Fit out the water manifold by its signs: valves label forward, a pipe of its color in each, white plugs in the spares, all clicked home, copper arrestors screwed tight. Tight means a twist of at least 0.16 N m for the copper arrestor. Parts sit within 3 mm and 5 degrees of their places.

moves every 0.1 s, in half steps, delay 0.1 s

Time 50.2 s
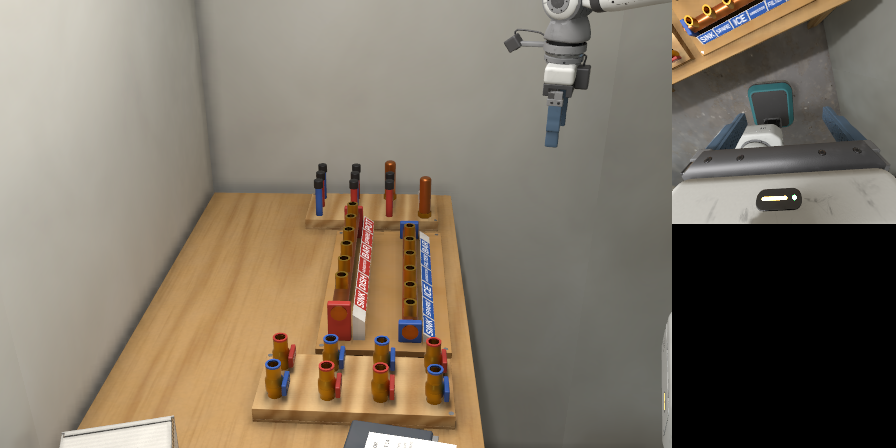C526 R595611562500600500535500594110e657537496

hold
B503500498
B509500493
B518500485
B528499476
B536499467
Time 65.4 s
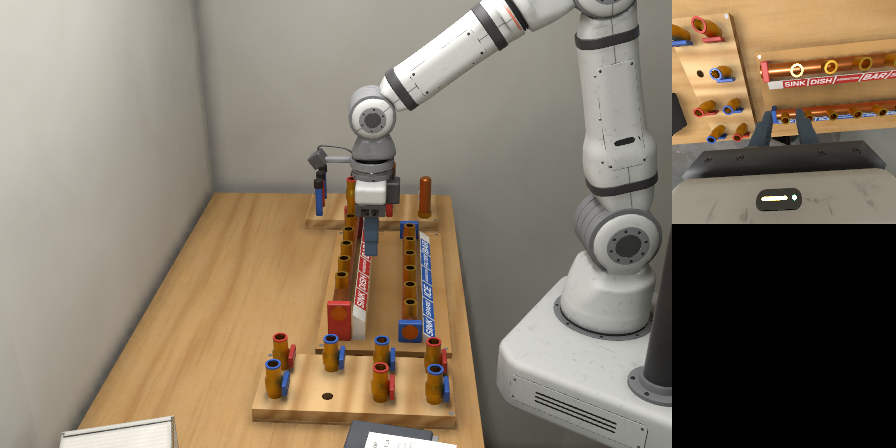C526 R513647518500600501507499600033e592539522

R509528396
R506536399
R505546406
R505556430
R504558456
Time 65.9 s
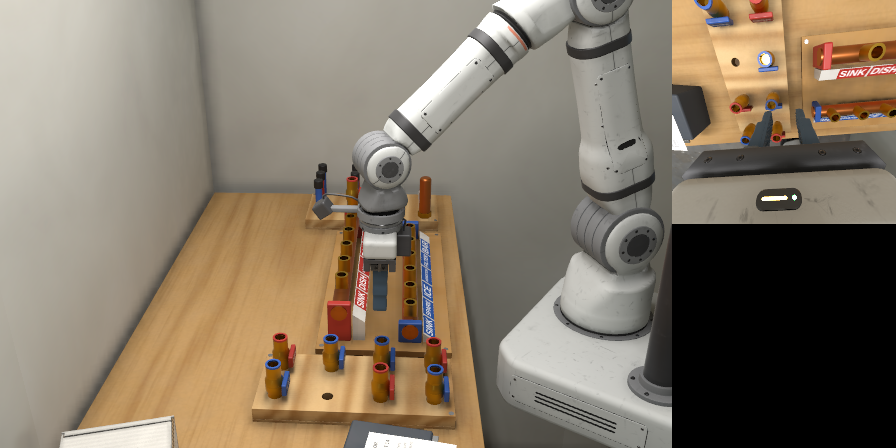C526 R516657494500600501507499600033e585541515

R500548479
R498532493
R500514500
hold
hold
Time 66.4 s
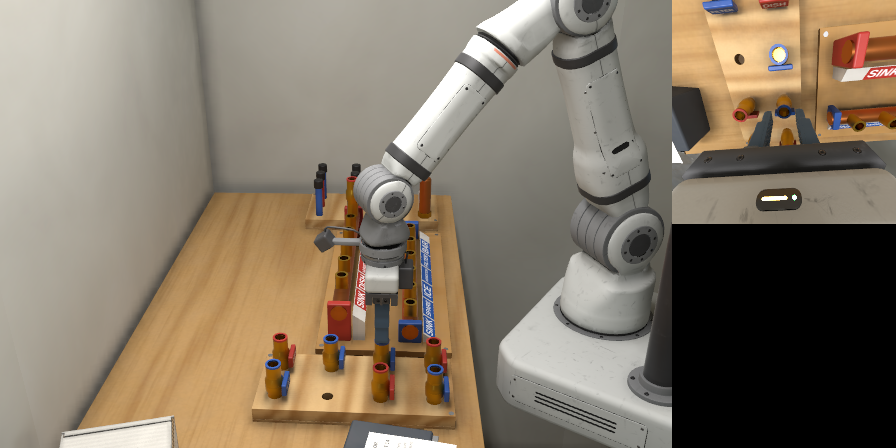C526 R516665491500600500507500600033e580543512

R500512500
R500526503
R499532502
R500528500
R500518500
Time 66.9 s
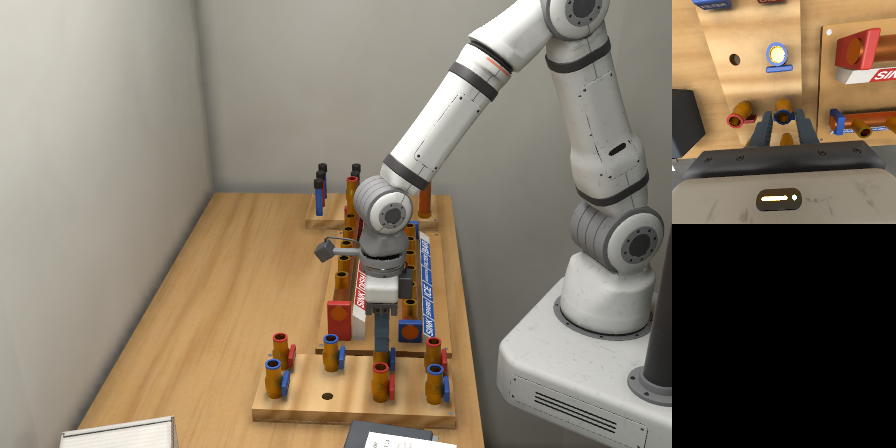C526 R516671491500600500507500600033e576544511

R500510500500500500492
hold
R500504500
R500502500500500500492
hold
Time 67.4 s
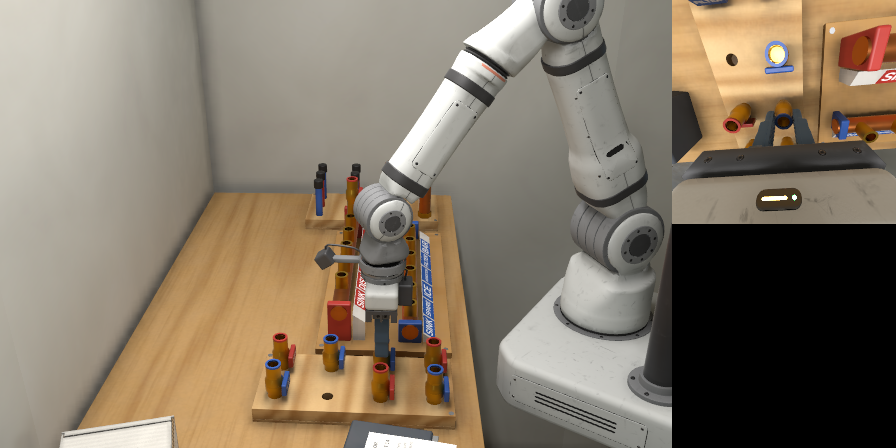C526 R516672491500600500507500600023e575545511

hold
hold
R500500500500500500492
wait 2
R500482500
R502460501
R503430503
R501408508
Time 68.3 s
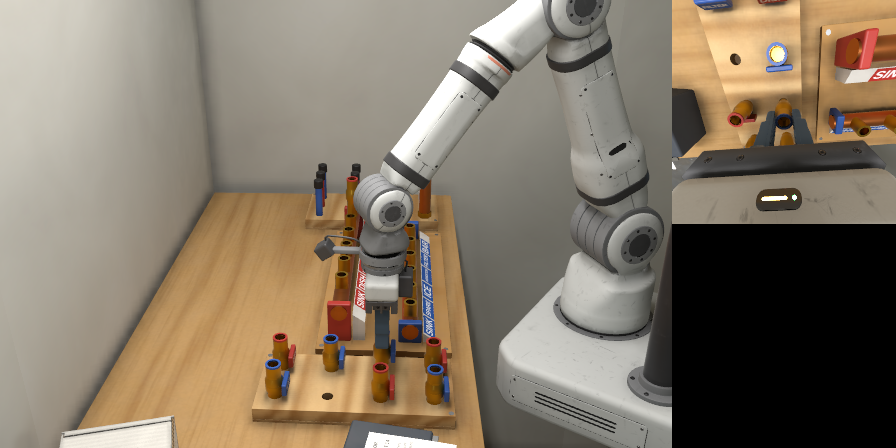C526 R516664492500600500507500600023e580542513

R505404531
R511416557
R515438580
R518458595
R518478604
